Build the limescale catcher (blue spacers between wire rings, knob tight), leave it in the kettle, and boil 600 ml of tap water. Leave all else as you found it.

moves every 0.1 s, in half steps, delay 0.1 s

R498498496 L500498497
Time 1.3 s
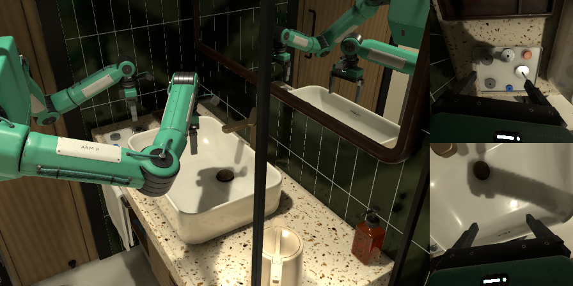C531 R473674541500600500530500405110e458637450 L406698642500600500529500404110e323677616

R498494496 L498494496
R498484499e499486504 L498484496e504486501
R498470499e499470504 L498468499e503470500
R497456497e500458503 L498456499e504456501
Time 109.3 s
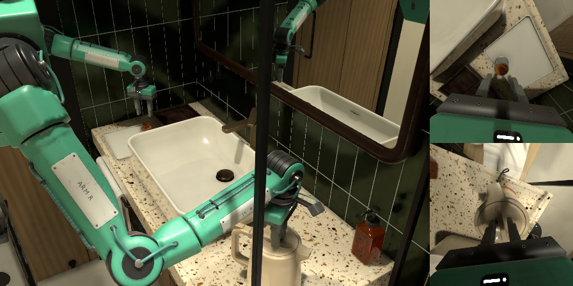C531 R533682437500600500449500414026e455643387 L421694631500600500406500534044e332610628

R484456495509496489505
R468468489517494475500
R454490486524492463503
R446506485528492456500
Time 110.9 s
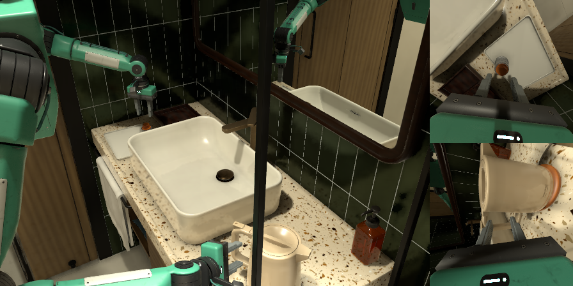C531 R509692436556529578504592462039e389653375 L421694631500600500406500534044e332610628

R493528515545488482500
R494522511537490486500
R496516505526492490500
R497508500512496494500
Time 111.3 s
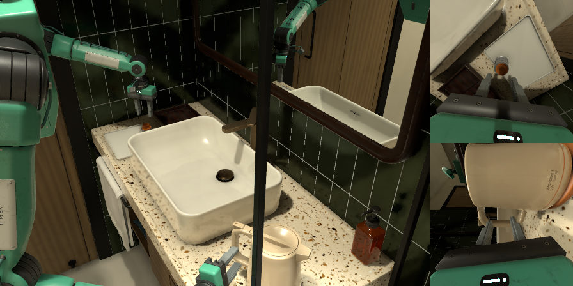C531 R508697438551502586516598488039e393661390 L421694631500600500406500534044e332610628

hold
R498498499500500500500
hold
hold
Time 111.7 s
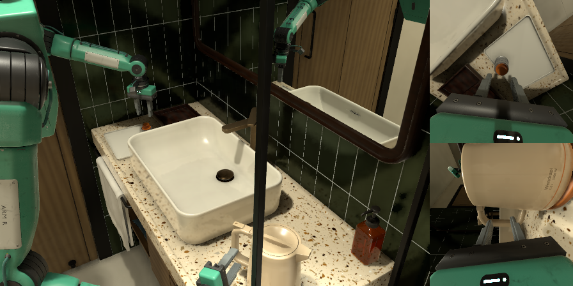C531 R508697439551500586517598490039e393661391 L421694631500600500406500534044e332610628

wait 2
R514498521
R528498545500500500507
R534498556
R533500552500500500503
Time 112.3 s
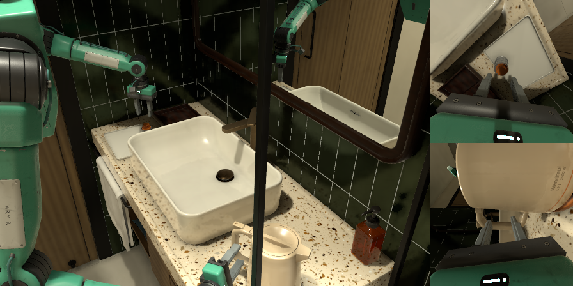C531 R512697445551500586517598490046e397663395 L420694631500600500406500534044e332610628

R528500545
R521498535
R511498519
hold
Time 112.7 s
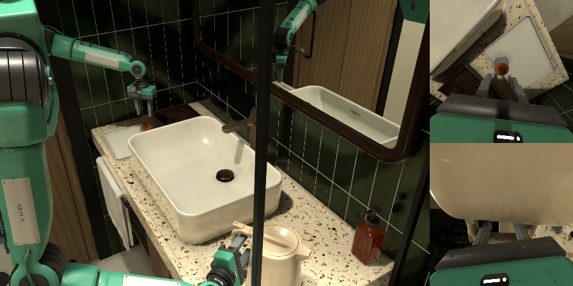C531 R517697454551500586517598490050e402664399 L421694631500600500406500534044e332610628

hold
R498500496500500500528
R498498496
R498494499
R498492499
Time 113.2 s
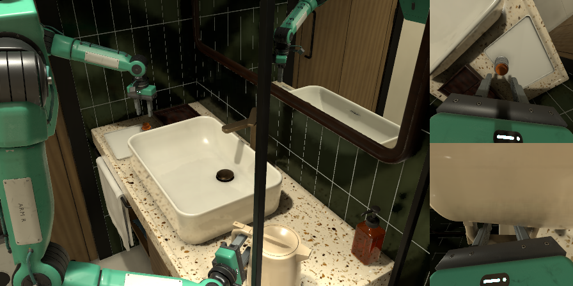C531 R517697454551500586517598490050e402664399 L421694631500600500406500534044e332610628

R498492499
hold
hold
hold
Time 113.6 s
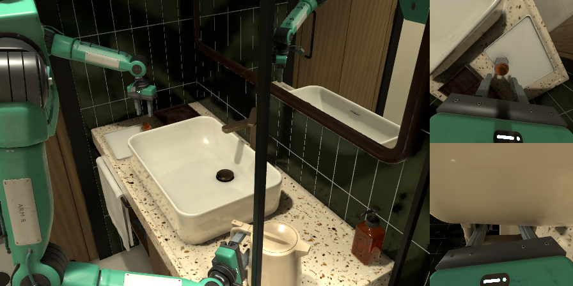C531 R517696454551500586515598491067e401664399 L421694631500600500406500534044e332610628

hold
hold
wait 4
Re505494481
Re509490466
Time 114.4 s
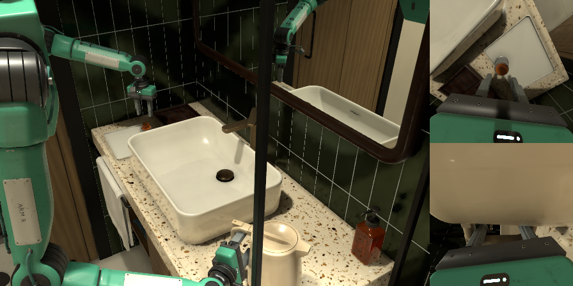C531 R517696454551500586515598491067e402664397 L421694631500600500406500534044e332610628

R498494496e510488462
R500470497e502488466
R501440498497502495500e492488465 L498496499
R503410503497508495500e481488467 L498474499500496500500
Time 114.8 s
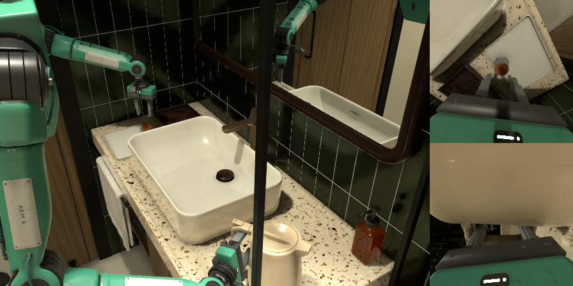C531 R518692454551500586515598491067e402661389 L421694631500600500406500534044e332610628

R507392508498514493500e477486468 L497446497497492500500
R502392522499518494500e476490478 L504420488496486499500
R496402543498522496500 L513408474494480501500
R480434569498520496500 L526412454494476501500
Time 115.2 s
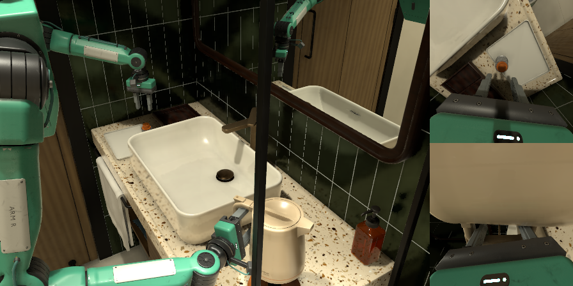C531 R518672457560501580514598488068e397658383 L422682630500600498404501527044e331605630

R465462588499516494500 L538424440494474501500
R458486600499512494500 L546434430493474502500
R457492601499512494500e491512534 L550440425492474501500
R454494602498510496500e505508522 L551444421493476499500
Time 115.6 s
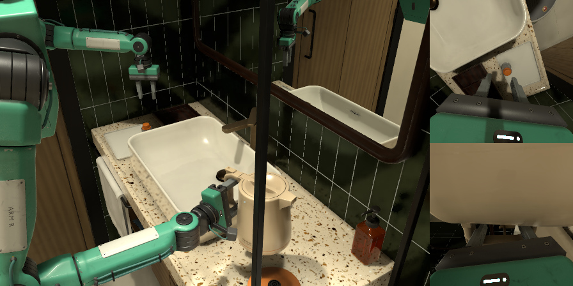C531 R512666476570500572514598486068e393660389 L430667617500600494400500509044e339609630

R452496600500510497500e532504505 L551446415494476501500
R452494600498510496500e549504503 L552450413494476501500
R455494597498510496500 L553456412494478501500
R454498599497510497500 L553464412494480498500
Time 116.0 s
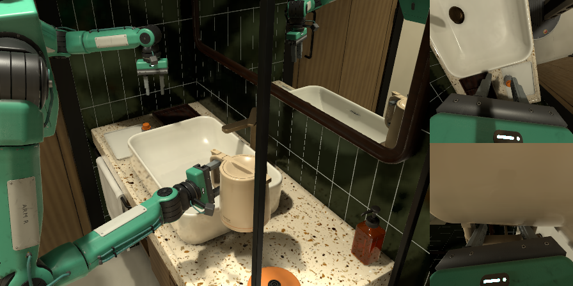C531 R502666497576500565513598486068e399662392 L441656601501599490400500492044e353617626

R452498600497510497500 L552468411494480498500e579520482
R451496602497510497500 L552472411496482499500e582510484
R452496600497510497500 L553474409496482499500e585498487
R454498599498510499500 L552476406496482499500e585500481
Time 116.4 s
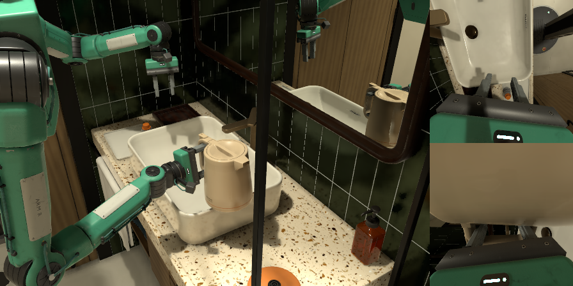C531 R493666518581500559511598484067e394666411 L452650583503599487402500478044e370619623

R454498599500510497500 L552474406496482499500e585490481
R454502599498508496500 L552476406497484497500e585494474
R452512598497508497500 L554476407497484497500
R454524592 L554480405494484498500e584506457
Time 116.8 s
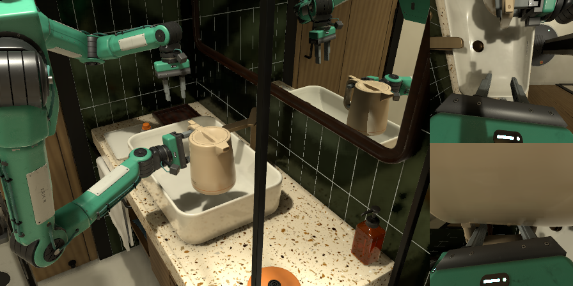C531 R483667539585499552511598484068e390667431 L464646564506599485406500466044e387619617

R458532584 L554482405494482498505e583490461
R467532566497500497500 L551490408497482497500e575492458
R476522545e525496536 L549498411497484497503
R487510523e523498516 L538504428497488497500
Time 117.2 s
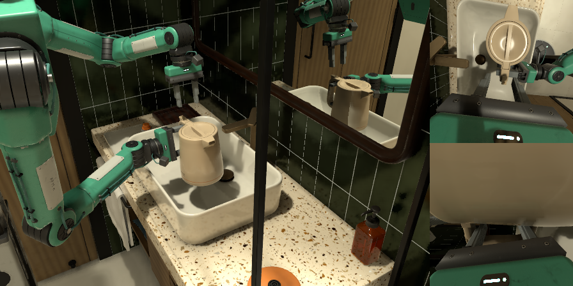C531 R476674556587499550510598484068e393666442 L475643545509598483411500454050e403618608

L526504449498492499500
L511500473498496499500
R497496497
L497498497
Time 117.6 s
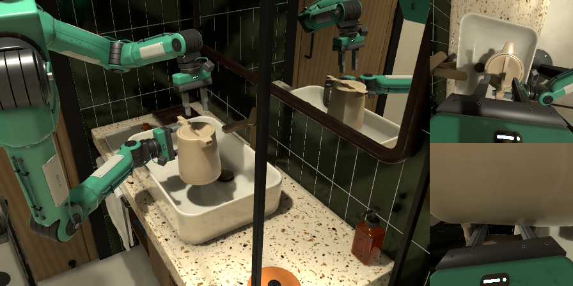C531 R475675558586500550510598484068e395666442 L480644537510598482414500450050e408620604

hold
hold
hold
hold
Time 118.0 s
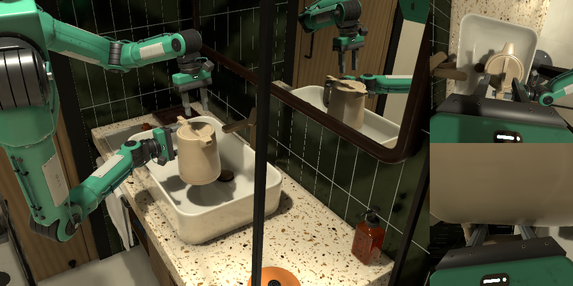C531 R475675558586500551510598484068e394666442 L480644537510598482413500450050e408620604

hold
L496522489500502500486
L494546482500504500476
L493560477
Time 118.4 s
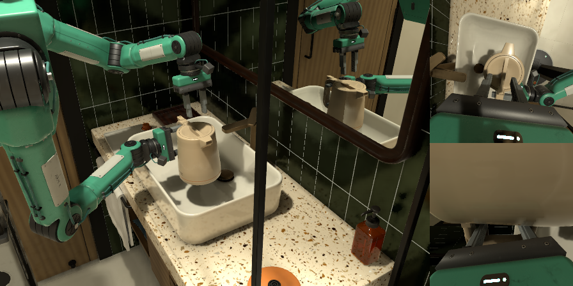C531 R475675558586500551510598484068e394666442 L480649535510598481413500451026e407622603

L495556481501504498500
L497548485
L498534490
R498496499 L499516494
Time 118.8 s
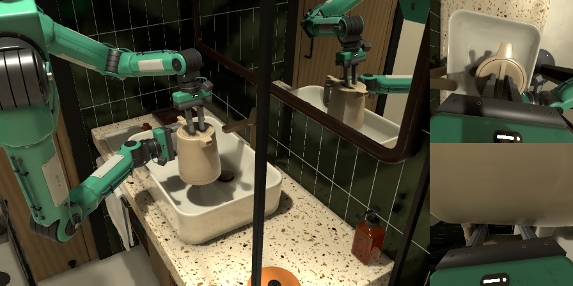C531 R475675558586500551510598484068e394666442 L479659532510598482412500453026e405626601

hold
hold
L497498497500500500474
hold
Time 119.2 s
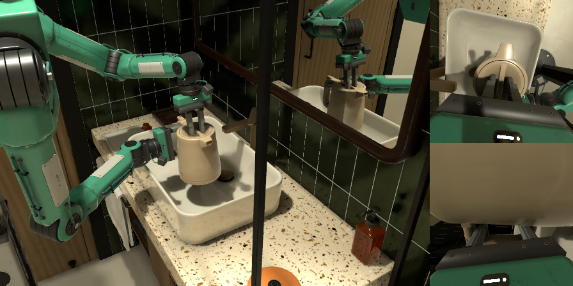C531 R475675558586500551510598484068e395666442 L480660532510598481412500453016e404626600

hold
hold
hold
hold
hold
